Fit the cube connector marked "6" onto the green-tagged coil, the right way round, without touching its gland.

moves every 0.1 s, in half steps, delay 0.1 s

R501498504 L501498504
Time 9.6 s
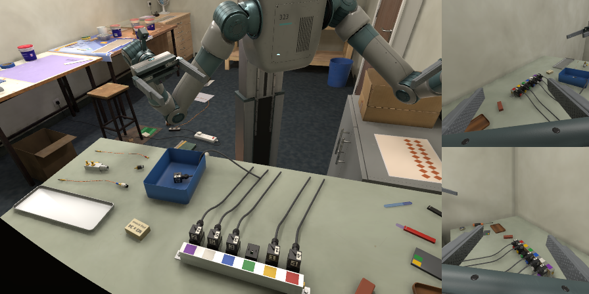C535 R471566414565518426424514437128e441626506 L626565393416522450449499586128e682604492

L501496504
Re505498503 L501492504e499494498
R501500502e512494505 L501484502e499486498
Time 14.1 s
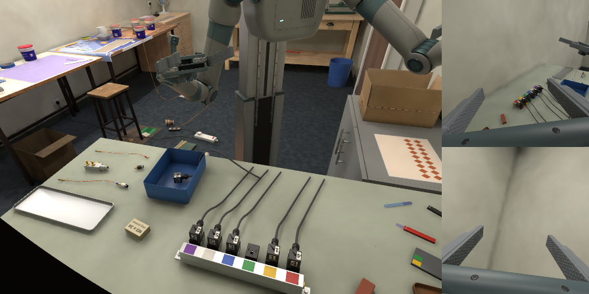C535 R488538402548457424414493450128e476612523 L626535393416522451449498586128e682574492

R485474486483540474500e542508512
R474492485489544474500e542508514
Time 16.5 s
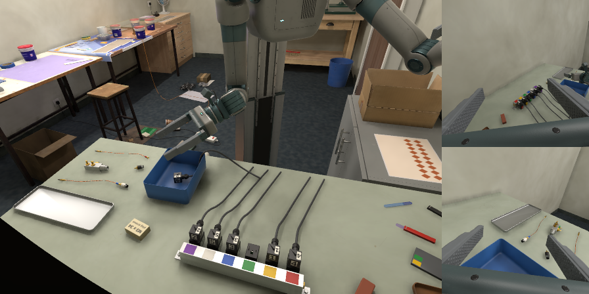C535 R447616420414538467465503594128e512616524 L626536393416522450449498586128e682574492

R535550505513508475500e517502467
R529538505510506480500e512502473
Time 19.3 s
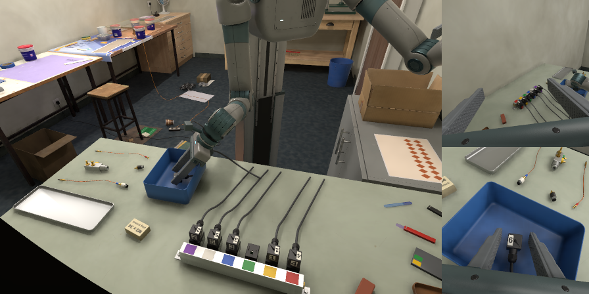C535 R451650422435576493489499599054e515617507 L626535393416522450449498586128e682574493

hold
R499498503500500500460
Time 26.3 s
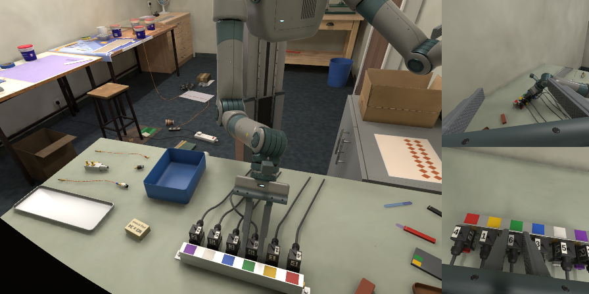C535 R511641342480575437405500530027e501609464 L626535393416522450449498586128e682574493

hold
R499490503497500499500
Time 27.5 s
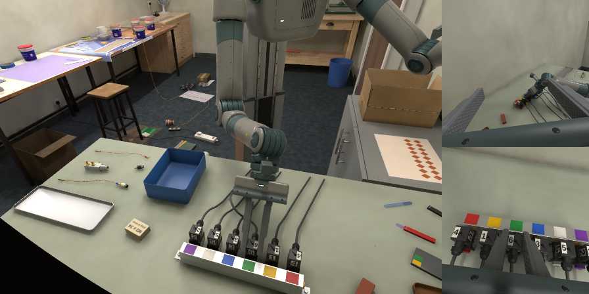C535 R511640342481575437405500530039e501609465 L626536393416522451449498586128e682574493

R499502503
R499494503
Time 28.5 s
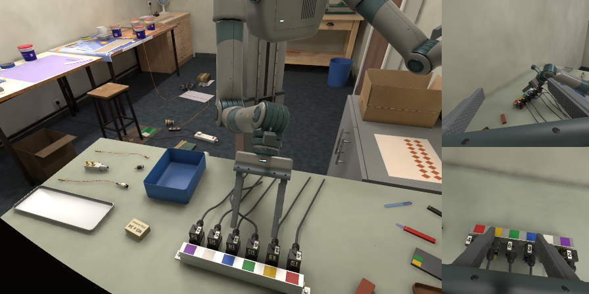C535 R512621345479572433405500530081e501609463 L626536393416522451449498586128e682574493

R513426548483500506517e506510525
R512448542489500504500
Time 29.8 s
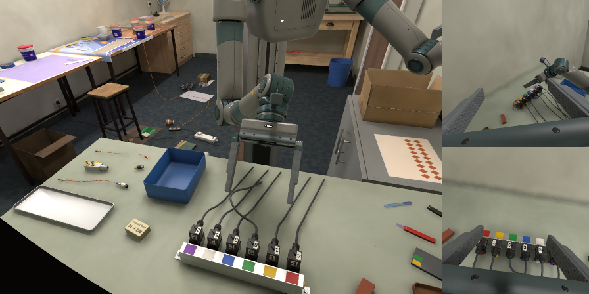C535 R514606354477563426404500530128e502611469 L626536393416522451449498586128e682574493

hold
hold
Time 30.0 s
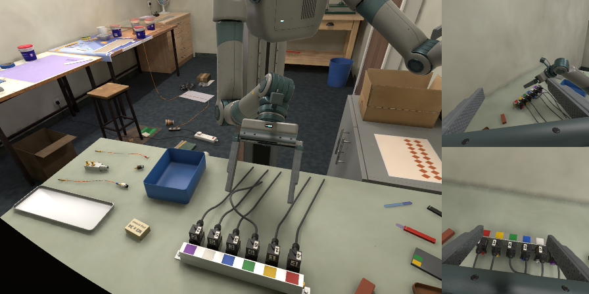C535 R514606354477563426404500530128e502611469 L626536393416522451449498586128e682574493

hold
hold
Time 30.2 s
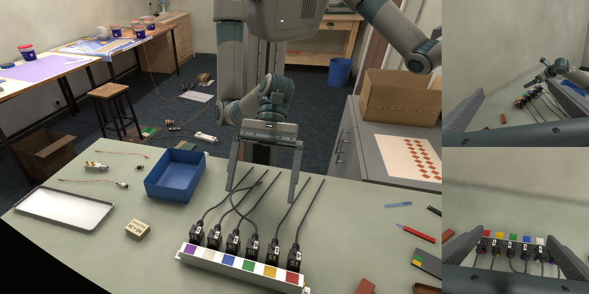C535 R514606354477563426404500530128e502611469 L626536393416522451449498586128e682574493

hold
hold
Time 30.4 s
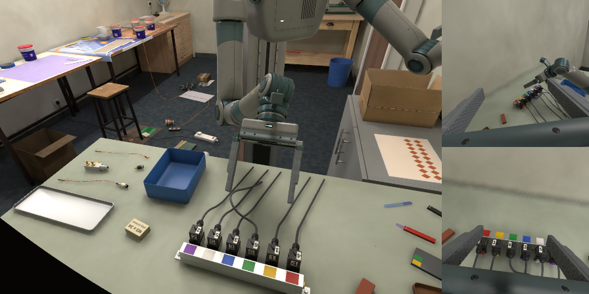C535 R514606354477563426404500530128e502611469 L626536393416522451449498586128e682574493

hold
hold
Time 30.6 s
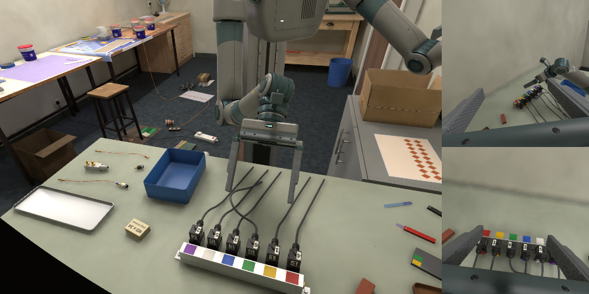C535 R514606354477563426404500530128e502611469 L626536393416522451449498586128e682574493

done
